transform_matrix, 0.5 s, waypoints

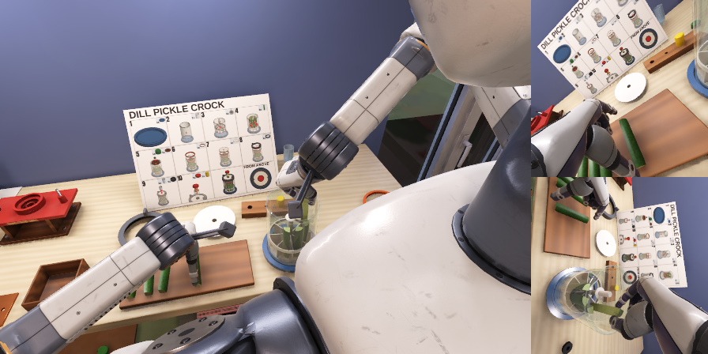R 410 -54 169, 8 -46 -89, 85 49 -18, 5, tips 16 32 124, 15 62 126, 6 43 69, -10 41 61, -22 40 55. L 444 215 55, 0 0 -100, -99 14 0, 72, tips 15 12 123, 15 -105 124, 6 -43 74, -10 -40 66, -22 -39 59. Base. Camera 2 203 621, 72 -29 -63, -39 -92 -2
right matrix: -0.516 0.853 0.080 0.410 0.741 0.491 -0.458 -0.054 -0.430 -0.177 -0.885 0.169; gripper: 0.005; thumb: 0.016 0.032 0.124; index: 0.015 0.062 0.126; middle: 0.006 0.043 0.069; ring: -0.010 0.041 0.061; little: -0.022 0.040 0.055
left matrix: -0.142 -0.990 0.002 0.444 -0.990 0.142 0.000 0.215 0.000 -0.002 -1.000 0.055; gripper: 0.072; thumb: 0.015 0.012 0.123; index: 0.015 -0.105 0.124; middle: 0.006 -0.043 0.074; ring: -0.010 -0.040 0.066; little: -0.022 -0.039 0.059
base: 0.000 0.000 0.000

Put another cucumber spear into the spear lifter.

right matrix: -0.575 0.810 0.110 0.411 0.706 0.560 -0.434 -0.056 -0.413 -0.172 -0.894 0.164; gripper: 0.000; thumb: 0.016 0.035 0.123; index: 0.016 0.058 0.125; little: -0.021 0.040 0.055
left matrix: -0.139 -0.990 0.000 0.443 -0.990 0.139 -0.001 0.216 0.001 0.000 -1.000 0.038; thumb: 0.016 0.012 0.123; middle: 0.006 -0.044 0.073; little: -0.022 -0.040 0.059
